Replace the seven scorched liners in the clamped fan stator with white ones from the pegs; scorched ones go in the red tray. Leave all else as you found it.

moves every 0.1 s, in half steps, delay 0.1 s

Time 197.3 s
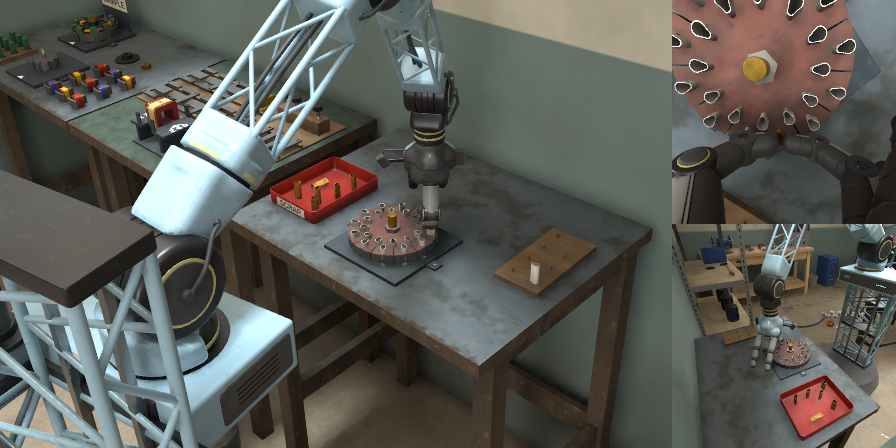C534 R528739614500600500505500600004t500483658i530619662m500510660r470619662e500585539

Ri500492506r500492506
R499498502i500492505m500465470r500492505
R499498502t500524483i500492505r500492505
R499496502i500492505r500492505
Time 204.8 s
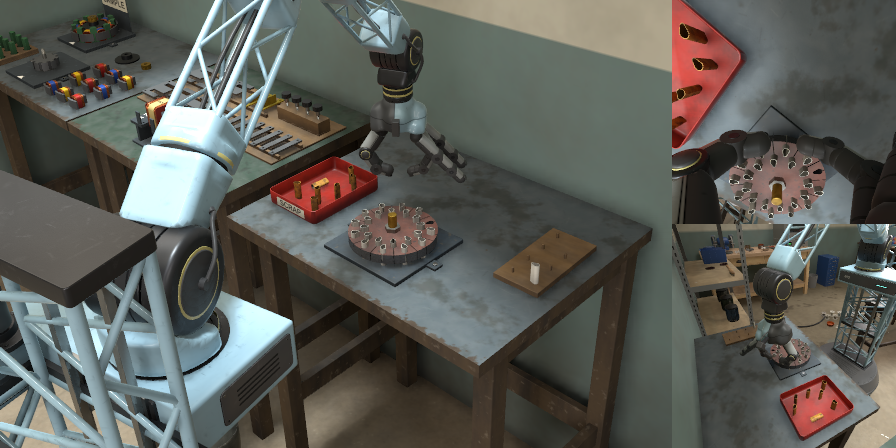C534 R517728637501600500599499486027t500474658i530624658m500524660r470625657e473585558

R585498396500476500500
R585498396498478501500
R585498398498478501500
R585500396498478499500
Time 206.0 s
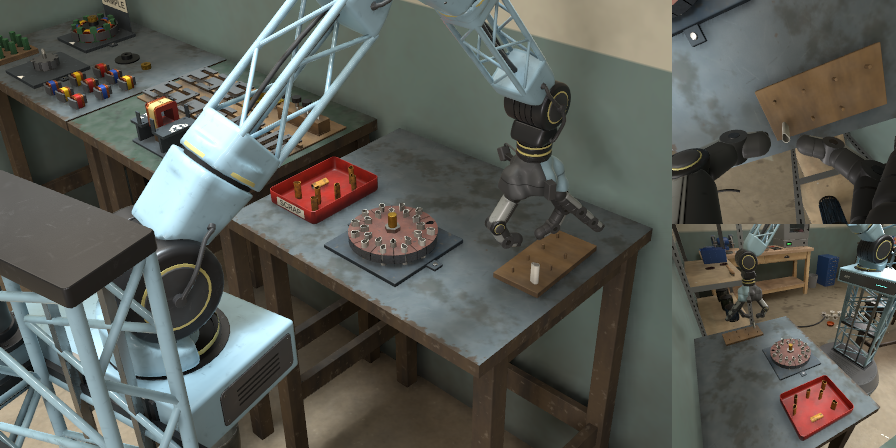C534 R570729571500600500594500535027t500474658i530625657m500524660r470625657e508576519

R507516492
hold
R500500500
hold
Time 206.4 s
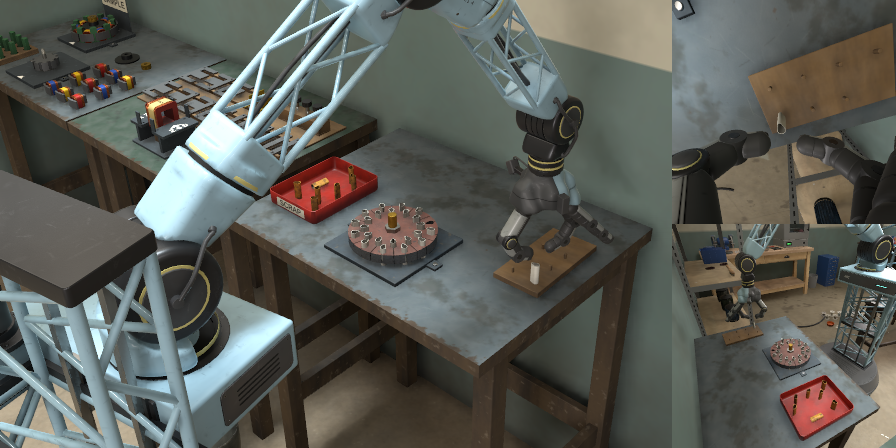C534 R572732568500600500593500538027t500474658i530625657m500524660r470625657e511578518

hold
R500510500t500502500m500499500
R500520500t500505500m500495500
R502526501t500505500
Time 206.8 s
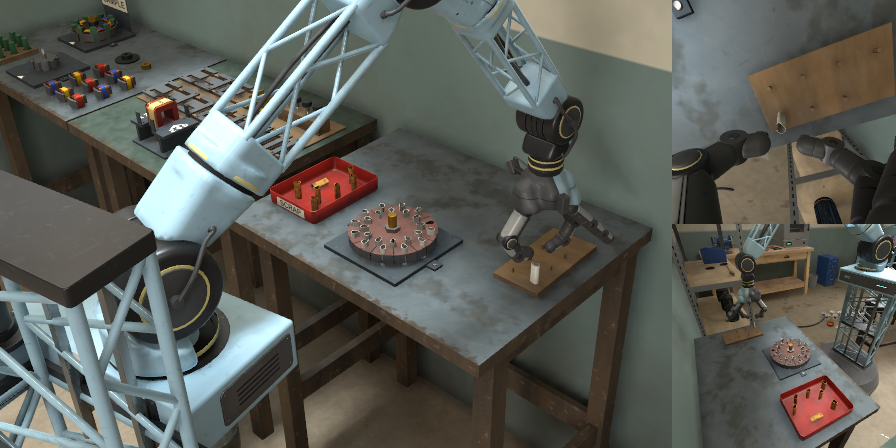C534 R573733568500600500593500537026t500474658i530625657m500524660r470625657e511579518

R501524502t500504500m500495500
R500520500t500503500m500495500
R500512500t500503500m500495500
R500506500t500503499m500495500
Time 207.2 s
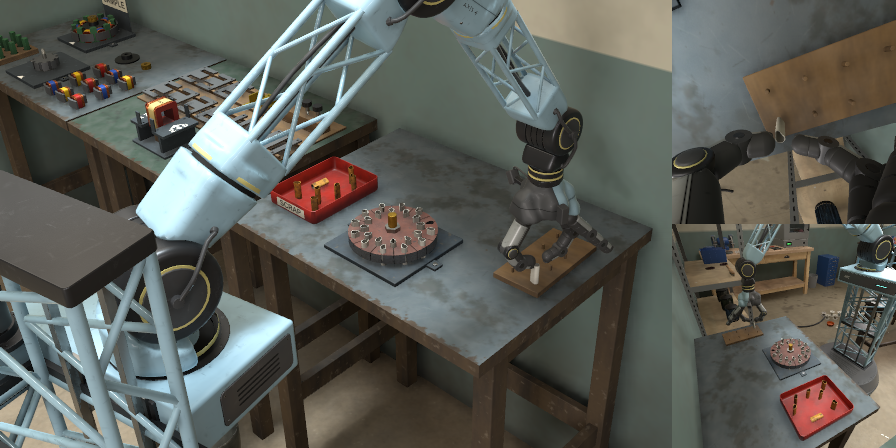C534 R573738568500600500593500537016t500479658i530625657m500518660r470625657e513582519

Rt500504499m500495500
Rt500504500m500495500
Rt500504500m500495500
Rt500504500m500495500
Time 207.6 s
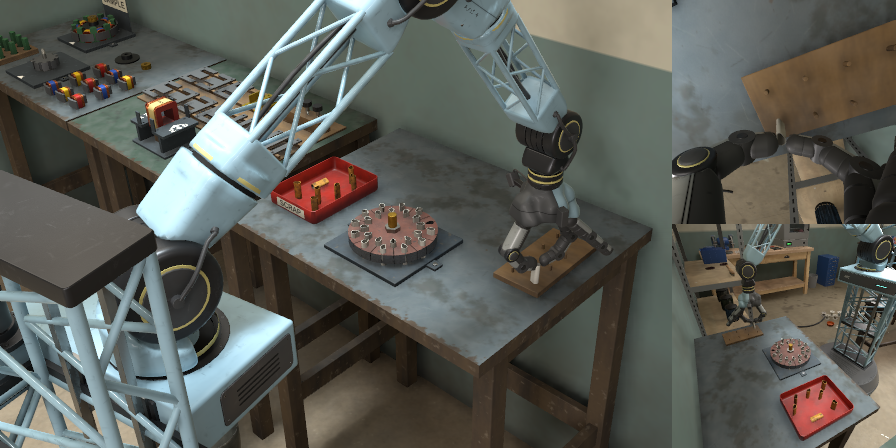C534 R573739568500600500593500537006t500482658i530625657m500512660r470625657e513582520

R500498500t500501499m500498499
R500494500t500503497i500495504m500494496r500497503
R500484500i500493506r500494505
R500468500t500506497i500493506m500491495r500493506
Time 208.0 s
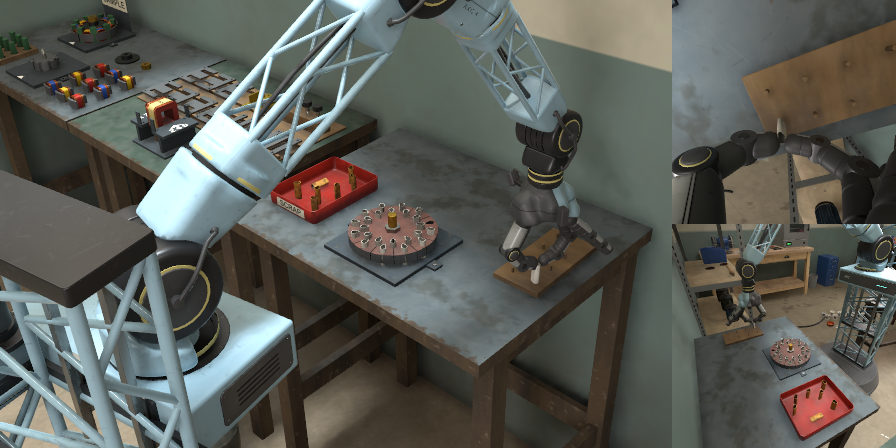C534 R573738568500600500593500537004t500483658i530624658m500510660r470624657e513582520

R498454501500498500500i500492506r500494505
R486448511498490499500t500507497i500492506m500490495r500493505
R471448527496482499500i500492506r500494505
R447466551495466496500t500507496i500492505m500489494r500494504
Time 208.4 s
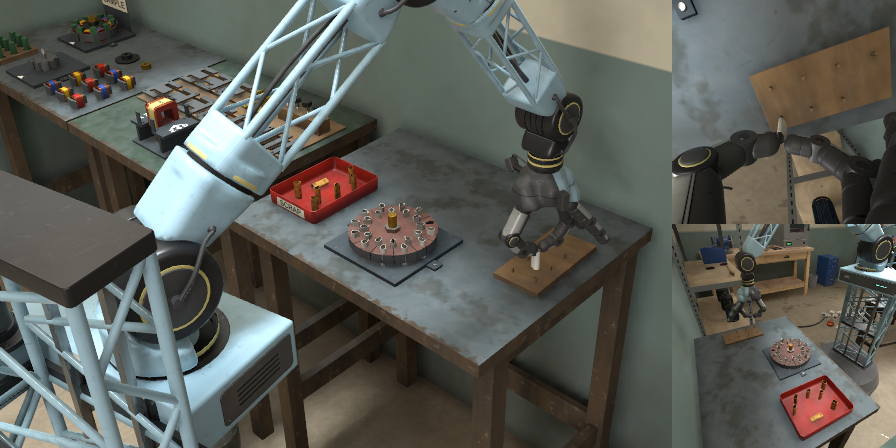C534 R572729569500600500591500540004t500483658i530614666m500510660r470616664e509577518

R426484572492450493500t500508496m500488493r500494504
R412498587490440493500t500508495i500495503m500487492
R405500595492436491500t500509495i500494503r500494503
R403500594493434489500i500493504m500486492r500494504
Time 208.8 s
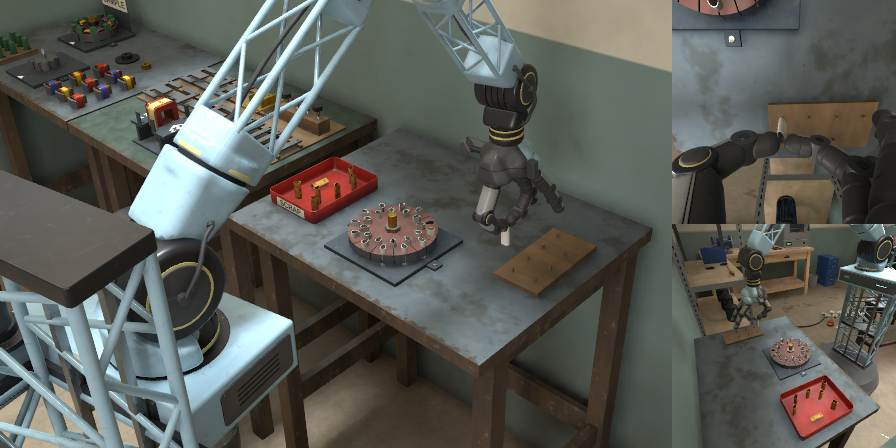C534 R558725583505600496573499569003t500483659i530606671m500510660r470609669e500573525

R404500592493434488500i500494503r500493504e448496547
R404500591495436488500i500494503r500493503e453498540
R413500583498440491500r500496502e454498536
R433502564500454494500i500496502r500496502e462500528
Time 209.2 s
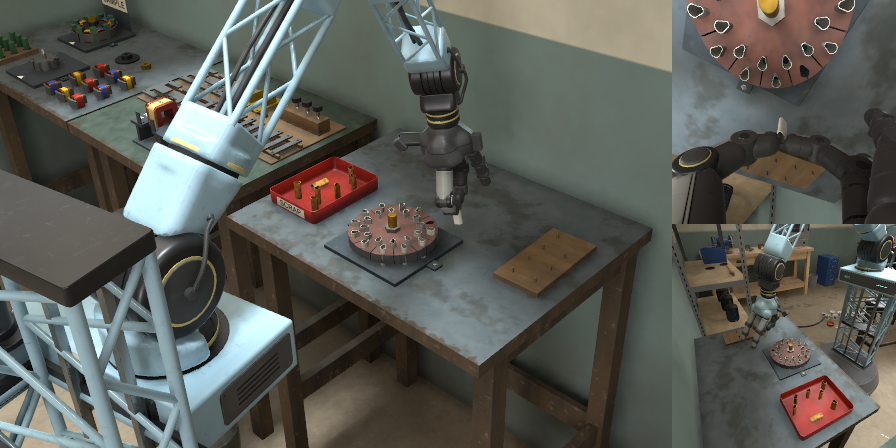C534 R537725604516599496531499595003t500483659i530599675m500510661r470601674e489572536

R454508543500470494500r500496502e477504522
R479520521501486496500e493510517
R494528507e502514515
R501524498e503514511
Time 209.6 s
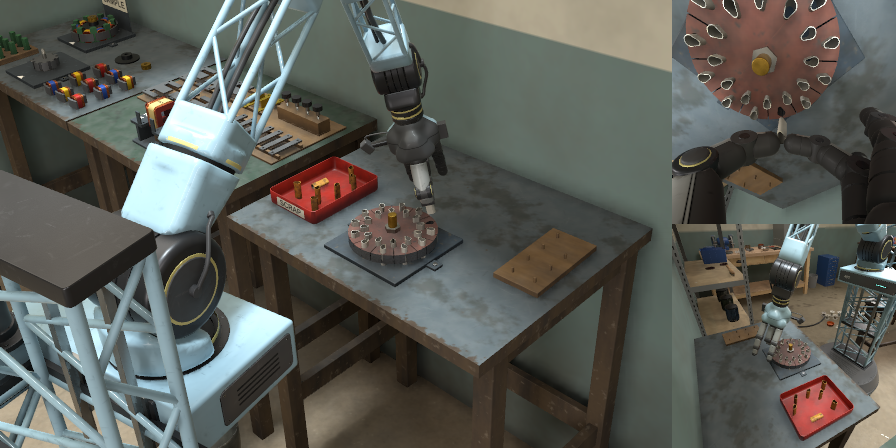C534 R527727614521598500507499600003t500483659i530595676m500510661r470596676e483573541

R501516498e502508507
R500506500500498500500e501504502
hold
hold
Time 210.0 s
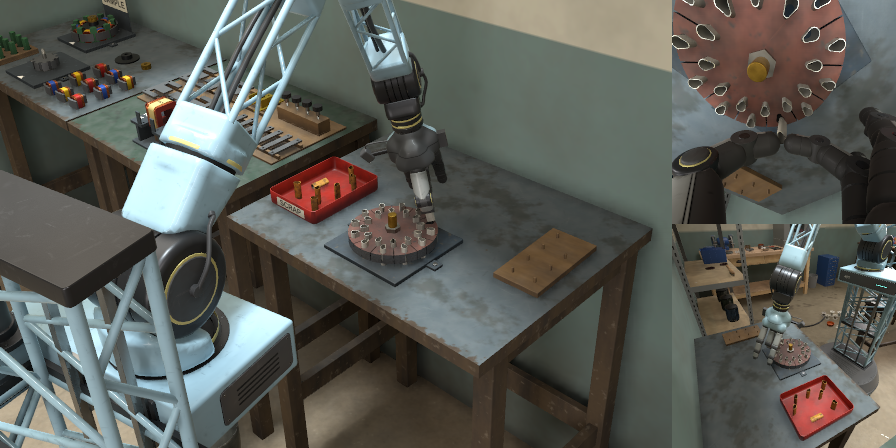C534 R527731614521598500506499600003t500483659i530595676m500510661r470595676e484575543

hold
R501502496502500501500
R502504492503500503500
R502504494
R501504498502500501500
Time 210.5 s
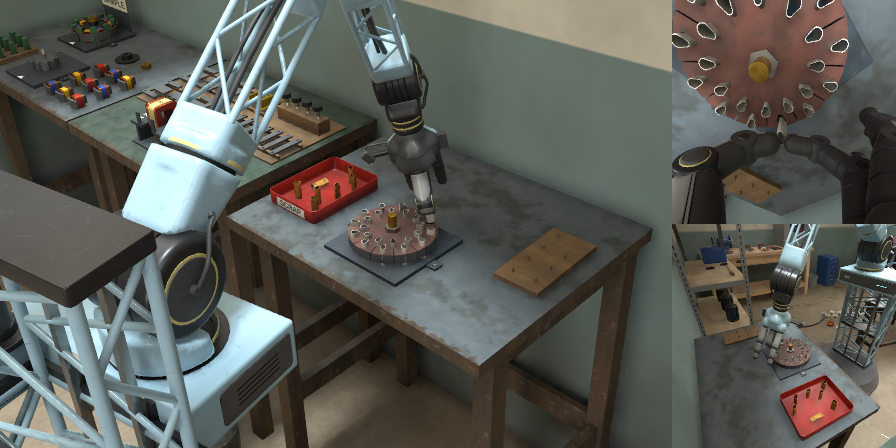C534 R527731613520598501506498600003t500483659i530595676m500510661r470595676e485575542

R496504501
R494500498
R496498499499500502500
R496500501499500504500
